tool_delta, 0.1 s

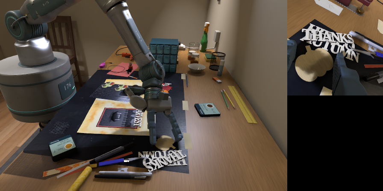R 38 424 433, 3 62 -79, -99 -9 -11, 69. Camera 1196, 0 51 86, 100 0 0

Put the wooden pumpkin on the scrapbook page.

R497501502499500499494
